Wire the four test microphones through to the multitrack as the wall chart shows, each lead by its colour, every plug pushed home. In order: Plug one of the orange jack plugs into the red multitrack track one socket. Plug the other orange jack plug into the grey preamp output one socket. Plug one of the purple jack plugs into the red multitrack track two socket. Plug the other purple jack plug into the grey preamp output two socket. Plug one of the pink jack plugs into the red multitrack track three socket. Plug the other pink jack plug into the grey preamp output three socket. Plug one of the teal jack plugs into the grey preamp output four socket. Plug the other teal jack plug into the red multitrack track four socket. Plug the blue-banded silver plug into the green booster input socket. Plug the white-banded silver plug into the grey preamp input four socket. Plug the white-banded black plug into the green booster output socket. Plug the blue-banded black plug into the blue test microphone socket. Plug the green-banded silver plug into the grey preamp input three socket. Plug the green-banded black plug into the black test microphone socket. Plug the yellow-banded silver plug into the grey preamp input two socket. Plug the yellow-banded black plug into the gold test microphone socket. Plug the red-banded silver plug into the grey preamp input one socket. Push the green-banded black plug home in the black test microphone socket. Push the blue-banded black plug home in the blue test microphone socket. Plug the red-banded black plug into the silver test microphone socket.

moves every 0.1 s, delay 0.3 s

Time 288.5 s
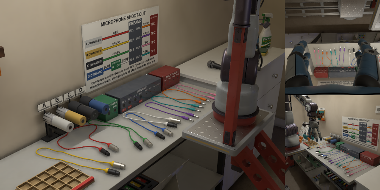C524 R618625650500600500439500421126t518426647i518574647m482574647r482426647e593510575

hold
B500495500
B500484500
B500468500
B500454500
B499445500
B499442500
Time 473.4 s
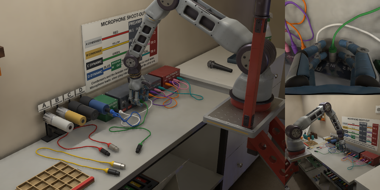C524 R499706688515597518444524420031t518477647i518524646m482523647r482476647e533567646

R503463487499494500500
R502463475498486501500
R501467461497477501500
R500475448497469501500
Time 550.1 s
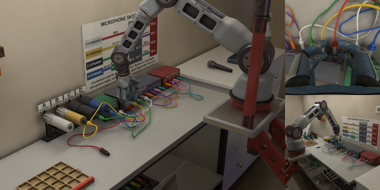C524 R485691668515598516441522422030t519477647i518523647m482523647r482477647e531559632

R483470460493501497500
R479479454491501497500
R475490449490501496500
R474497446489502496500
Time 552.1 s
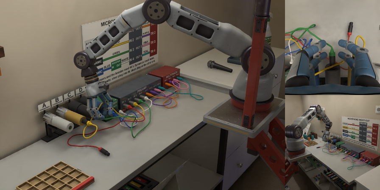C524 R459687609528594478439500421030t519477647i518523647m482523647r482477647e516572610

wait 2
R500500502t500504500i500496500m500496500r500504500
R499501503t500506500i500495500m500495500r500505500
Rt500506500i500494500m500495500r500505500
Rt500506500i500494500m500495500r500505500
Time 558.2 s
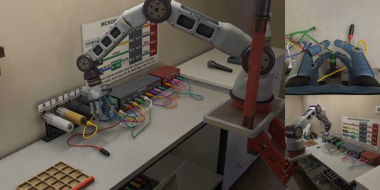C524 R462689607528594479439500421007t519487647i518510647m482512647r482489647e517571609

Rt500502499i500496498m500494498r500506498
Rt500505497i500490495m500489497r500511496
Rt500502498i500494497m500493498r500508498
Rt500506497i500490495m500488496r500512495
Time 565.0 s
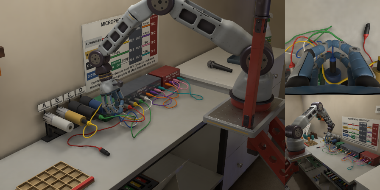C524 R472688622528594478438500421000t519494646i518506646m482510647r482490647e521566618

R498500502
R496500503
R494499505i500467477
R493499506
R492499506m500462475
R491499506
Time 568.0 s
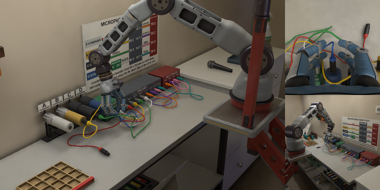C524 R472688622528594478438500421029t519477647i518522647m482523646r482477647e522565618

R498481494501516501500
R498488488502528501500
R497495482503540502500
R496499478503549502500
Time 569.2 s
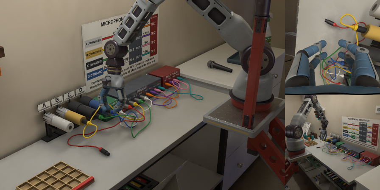C524 R468676604489597478411500545030t519477647i518523647m482523646r482477647e535544607

R496501483501536497500
R496500482501536497500
R496500483501536497500
R496500483501538497500
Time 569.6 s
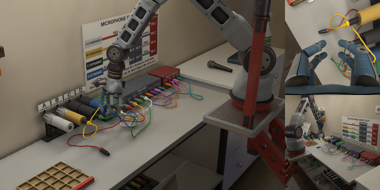C524 R466676596482598491457500590030t519477647i518523647m482523646r482477647e536542597

R495503482500541497500
R494505480499542497500
R495510481499542497500
R495518482499541497500
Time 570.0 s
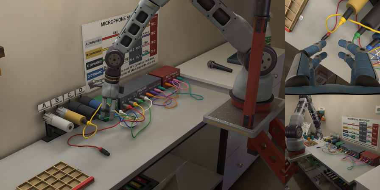C524 R464676590484599500501500600030t519477647i518523647m482523646r482477647e535543592

R496525485499534498500
R497530490499522499500
R499530495499511500500
R500530499
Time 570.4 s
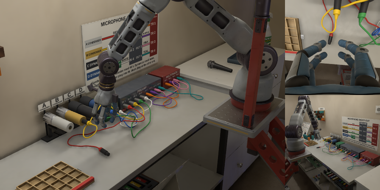C524 R463681582491599507557500582030t519477647i518523647m482523646r482477647e531548585

R501524500500501500500
R500517500
R500509500
hold
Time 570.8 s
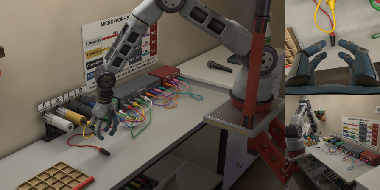C524 R462694579493600507573500568030t519477647i518523647m482523646r482477647e523559582

hold
R500501500t500501500r500501500
R500505500i500499500m500499500r500502500
R500509500t500507498i500491498m500491498r500509498
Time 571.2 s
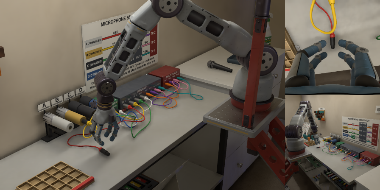C524 R462698579493600507573500568030t519477647i518523647m482523646r482477647e522560582

R498515502t500501500i500499500m500499500r500501500
R497520504m500500501
R496524506499499500500i500503501r500497501
R494523507499499499500m500501500
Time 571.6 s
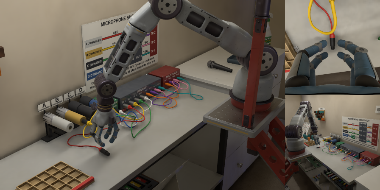C524 R462701579493600507573500568022t519481646i518519646m482519646r482481646e522562582

R493519508
R494515507
R497509505499499500500
R498506503
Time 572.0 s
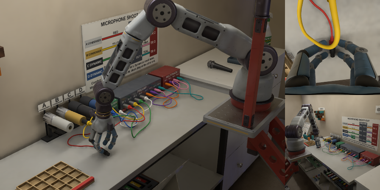C524 R460710582494600506573500569026t519479647i518521647m482521647r482479647e517569583

R499502501
hold
hold
Rt500502500i500498500m500499500r500502500
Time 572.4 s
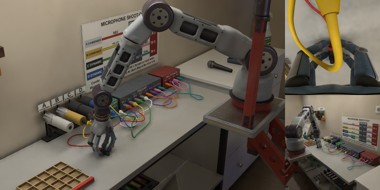C524 R458713584495600505572500569026t519479647i518521647m482521646r482479647e515573585

Rt500505500i500495500m500496500r500505500
Rt500505500i500495500
Rt500505500i500495500m500496500r500505500
Rt500505500i500495500m500496500r500505500
Rt500505500i500495500m500496500r500505500
Rt500505500i500495500m500501500r500500499
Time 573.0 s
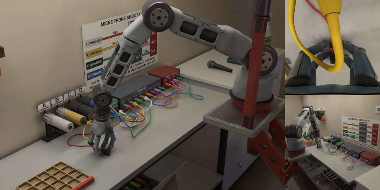C524 R458713583494600505572500569017t519484647i518517647m482518646r482483647e515574585

Rt500505500i500495500m500501500
Rt500505500i500494500
Rt500505498i500493497m500491498r500509498
Rt500514493i500480490m500478492r500522492
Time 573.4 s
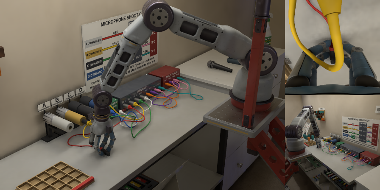C524 R458713583494600505572500569006t519490647i518512647m482517647r482484647e515573585

Rt500522487i500469481m500468484r500532484
Rt500523487i500468480m500467482r500533482
hold
hold
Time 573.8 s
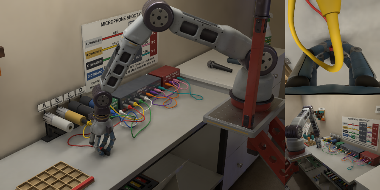C524 R458714584495600506572500569002t519492646i518510647m482515646r482486646e515574585

R503496497
R506492494
R509484489
R511479485500499500500
R509473481500493500500
R505471479500484500500
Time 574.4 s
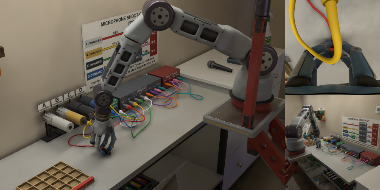C524 R460712582494600505572500569002t519492646i518510647m482515646r482487646e516572584

R498470480500471499500
R492470482500459499500
R489473485499450499500
R490477486499446499500
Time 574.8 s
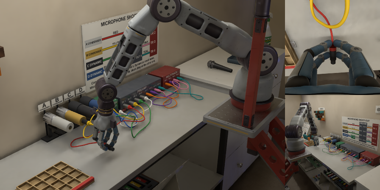C524 R463702575493600505564500577002t519492646i518510647m482515646r482487646e521563580

R490483488500444499500
R491488490500442499500
R495493494500441499500
R497498498500441499500
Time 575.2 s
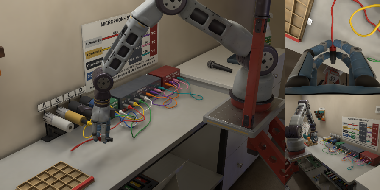C524 R459689567493600499492500600002t519492646i518510647m482515646r482487646e525557578

R496500501500441500500
R494501504500441500500
R490500508500442500500
R486500511500442499500
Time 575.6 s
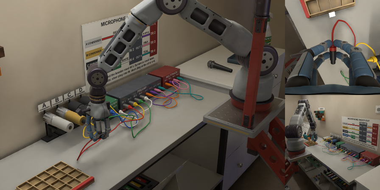C524 R457687565496600496427500569002t519492646i518510647m482515646r482487646e525557579

R482501514500442500500
R480502515501444500500
R479503516501452500500
R480504515500462500500
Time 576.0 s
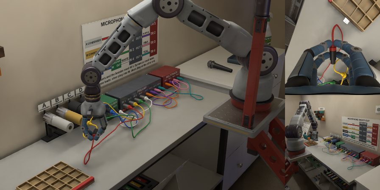C524 R453687568500600495400500491002t519492646i518510647m482515646r482487646e522561581

R482505515500475501500
R483504513500487501500
R487504510500495500500
R492503507
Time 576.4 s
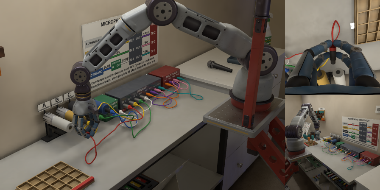C524 R445688574503600497429500429002t519492646i518510647m482515646r482487646e517569584

R496502503
R498500501
hold
hold
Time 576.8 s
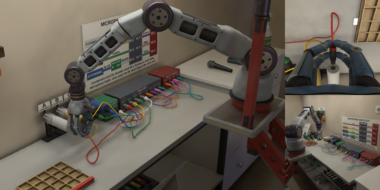C524 R439690579504600497438500421002t519492646i518510647m482515646r482487646e515574587

hold
hold
R498499501499500499500
R496499503
R495499506498499498500
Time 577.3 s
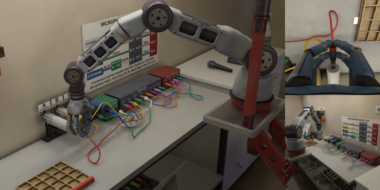C524 R439690579503600497438500422002t519492646i518510647m482515646r482487646e515574587

R494499506498499497500
R492500507
R492500506
R494500505
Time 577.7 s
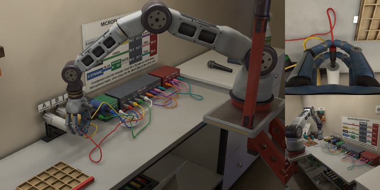C524 R437689581506600495439500421002t519492646i518510647m482515646r482487646e514576588

R495500503
hold
hold
R499499501
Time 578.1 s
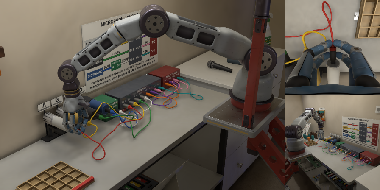C524 R435689583507600495439500421002t519492646i518510647m482515646r482487646e512580590

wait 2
R497499502
R495499504
R492499506
R491499507
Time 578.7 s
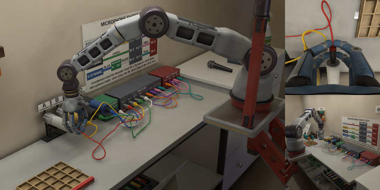C524 R434689583507600495439500421002t519492646i518510647m482515646r482487646e512581590

R490499508
R490499508
hold
hold
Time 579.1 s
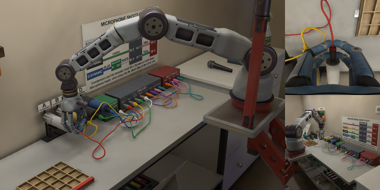C524 R432689584508600495439500421002t519492646i518510647m482515646r482486646e511584591

R495499503
R498499501
R500499500
R502499499
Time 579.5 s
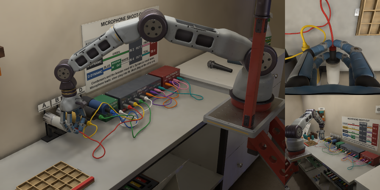C524 R432690585508600494439501421002t519492646i518510647m482515646r482486646e511584591

R502499499
hold
hold
Rt500518490i500472484m500471485r500529485
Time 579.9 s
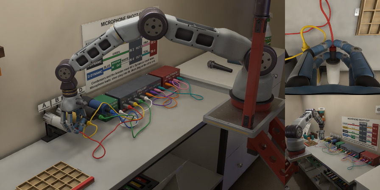C524 R432689585507600495439500421002t519492646i518510647m482515646r482487646e511583591

Rt500506495i500487492m500484493r500514493
Rt500490499i500506499m500501499r500497499
Rt500485500i500513500m500508500r500491500
Rt500485501i500515501m500509500r500490500
Rt500492501i500510501r500492501
Rt500498501m500502501r500497501
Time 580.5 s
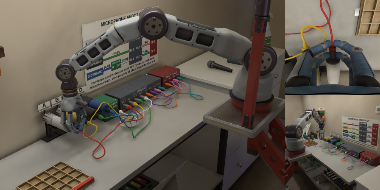C524 R432689584507600495439500421005t519490645i518510645m482516646r482485646e511582591

Ri500501500m500499500
R500498500t500501500i500499500m500499500r500501500
R500493500
R501485499
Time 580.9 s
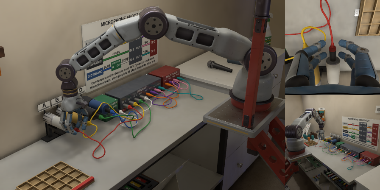C524 R433689584507600495439500421032t519476647i518524646m482524647r482476647e511582590

R502477498
R508470493500500501500
R518466485501500501500
R528463477502500502500
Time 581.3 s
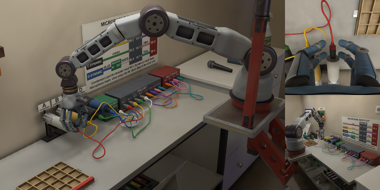C524 R433685584507600495439500421030t519477646i518523646m482523647r482476647e512580590

R535464472503500502500
R538467471503500503500
R538473471502500503500
R532481475501500502500
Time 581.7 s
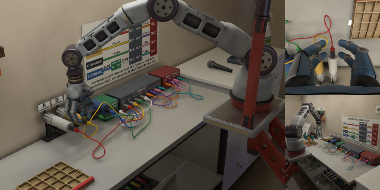C524 R442671577504600496439500421030t519477646i518523646m482523647r482477647e519565587

R523489481501500501500
R514496489501500500500
hold
hold
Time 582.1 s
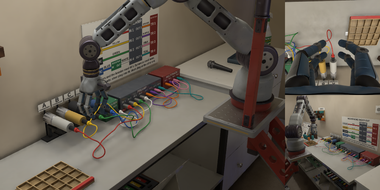C524 R457661565500600500439499421030t519477646i518523646m482523647r482477647e534545580

hold
R500500500
hold
hold
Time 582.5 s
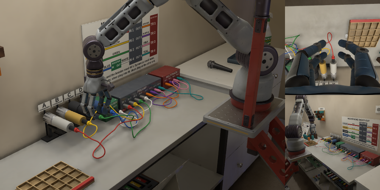C524 R458660564500600500439500421030t519477646i518523646m482523647r482477647e535544579

hold
hold
hold
hold
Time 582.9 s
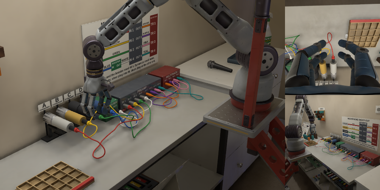C524 R458660564500600500439500421030t519477646i518523646m482523647r482477647e535544579

hold
hold
hold
hold
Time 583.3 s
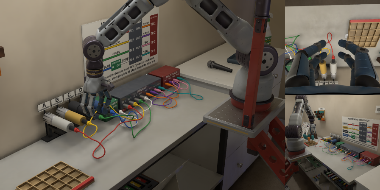C524 R458660564500600500439500421030t519477646i518523646m482523647r482477647e535544579

done
